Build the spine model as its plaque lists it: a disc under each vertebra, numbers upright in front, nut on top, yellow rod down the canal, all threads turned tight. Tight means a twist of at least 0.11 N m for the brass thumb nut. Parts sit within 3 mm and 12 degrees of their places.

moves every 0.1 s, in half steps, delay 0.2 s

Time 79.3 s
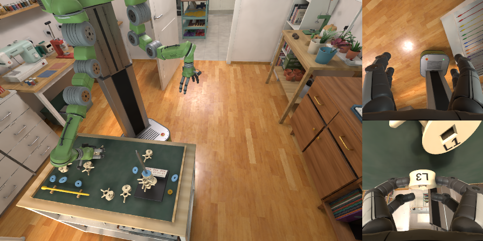C546 R361701391513577563402500520043t518471631i518530631m482524629r482476629e362616418 L504658489500600500436500423126t518574647i518426647m482426647r482574647e447612537

R542472463500440500500
R540470465500438500500t500504498i500494499r500501500
R538468464499438498500t500505498i500493498m500499499
R537466467499438498500m500498499r500502499
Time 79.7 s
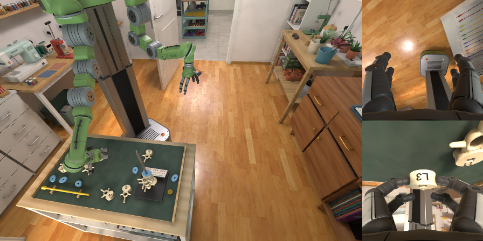C546 R371695381480576562405500470042t518471631i518530631m482524629r482476629e374612411 L504658488500600500436500423126t518574647i518426647m482426647r482574647e446612537

R536462465500438500500i500492498r500502499
R535458468500440500500t500504499i500494499m500500501r500499500
R535454468498438501500t500503499i500495499m500502501r500498501
R534452470498438501500
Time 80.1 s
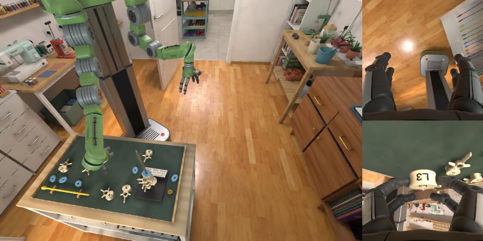C546 R377688374458576549425500434042t518471631i518530631m482522629r482478629e385611413 L504658489500600500436500423126t518574647i518426647m482426647r482574647e446612537

R530450472500440500500
R530444472500440500500
R529440474500438500500t500504499i500494499m500499500r500501500
R527436475500438500500i500493498
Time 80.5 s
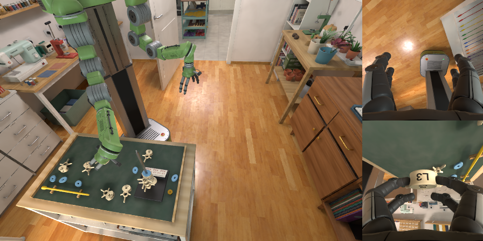C546 R384678365440577524463500407043t518471631i518530631m482524629r482476630e391615421 L504658489500600500436500423126t518574647i518426647m482426647r482574647e446612537

R525432476501440502500t500505498i500492498m500498499r500502499
R524426478501440502500i500491497m500498499r500502499
R524422480500440500500m500498499r500502499
R521416481500442500500
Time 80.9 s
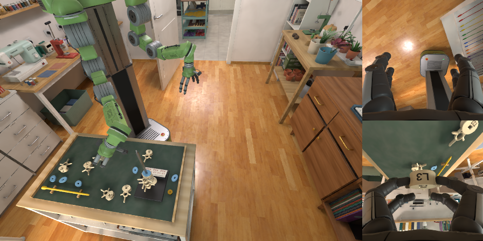C546 R390663358436577494509500400042t518472631i518530632m482523629r482477629e392620431 L504658489500600500436500423126t518574647i518426647m482426647r482574647e446612537

R519412482501442502500
R520408484501442502500i500492498
R518404487501442502500
R517400487500444500500
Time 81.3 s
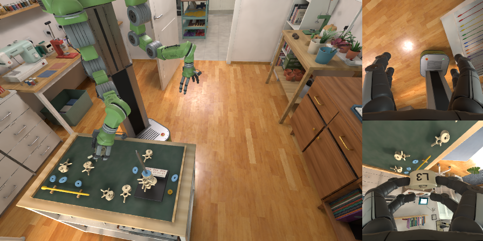C546 R395645353445577467551500414042t518472631i518530631m482522628r482478629e391623436 L504658489500600500436500423126t518574647i518426647m482426647r482574647e446612537

R517398487500444500500
R516396485501444502500
R516398485500446500500
R520396484500446500500
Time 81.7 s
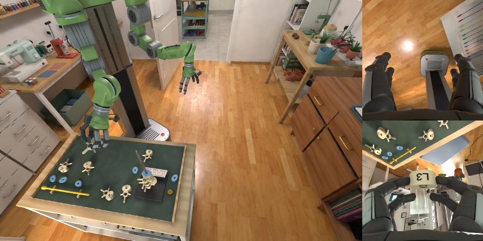C546 R400620349467577445586500448042t518472631i518530631m482522628r482478629e390619435 L504658489500600500436500423126t518574647i518426647m482426647r482574647e446612537

R523398481500446500500
R526400479500446500500i500493498
R528404477500444500500
R529410474499444498500m500501500
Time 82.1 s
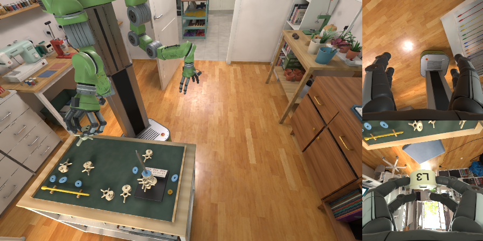C546 R405600345488577437598500482042t518472631i518530631m482522628r482478629e390609428 L504658489500600500436500423126t518574647i518426647m482426647r482574647e446612537

R531418475499448498500
R526432479499458498500
R518454487500470500500
R511474494498482501500
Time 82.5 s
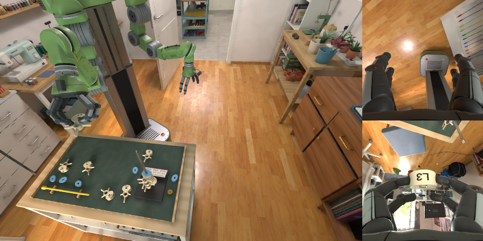C546 R413582339514577438598500522042t518472631i518530631m482522629r482478629e388595419 L504658489500600500436500423126t518574647i518426647m482426647r482574647e446612537

R504488500497492499500t500503499i500494499m500501501r500498501
Ri500495499m500502501r500497501
R500498504
hold
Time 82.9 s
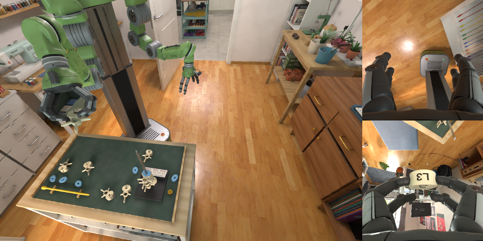C546 R415577337521577439594500533042t518472631i518530632m482523629r482478629e387592417 L504658488500600500436500423126t518574647i518426647m482426647r482574647e446612537

hold
hold
R499500503
hold
hold
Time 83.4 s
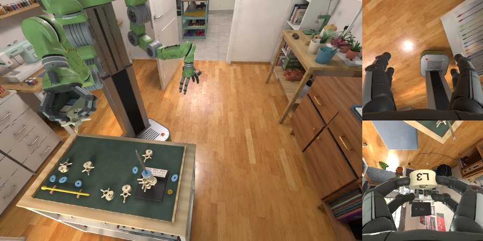C546 R415577337521576439594500533042t518472631i518530632m482524629r482476629e387592417 L504658489500600500436500423126t518574647i518426647m482426647r482574647e446612537

hold
R500502504 L499502503
R500512504 L499512503e502516499
R499524503e505534485 L499526503e502530499
R499536503e506544487 L499540503e502540499
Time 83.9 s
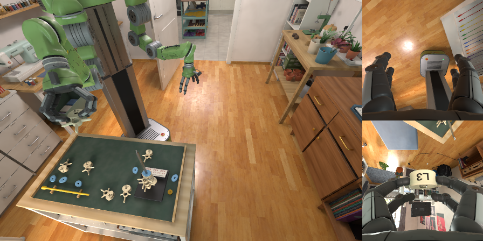C546 R415579337521576439594500533042t518472631i518530632m482524629r482476629e387594417 L504659489500600500436500423126t518574647i518426647m482426647r482574647e446613537

R501548502e502550495 L501550502e502550499
R501556504e502556499 L501556502e502556499
R500556504e500556500 L499558503e500554500
R498550505e500550500 L499552503e500550500
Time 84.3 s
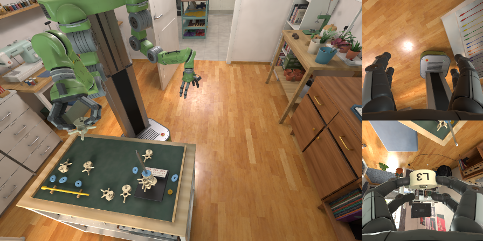C546 R415590337521576439594500533042t518472631i518530632m482524629r482476629e388606416 L504670489500600500436500423126t518574647i518426647m482426647r482574647e446624537

R497542503e501544497 L499544503e502546499
R499540503e501542497 L499542503e502544499
R499540503e501540497 L499542503e502542499
R499540503e502540499 L499540503e502542499
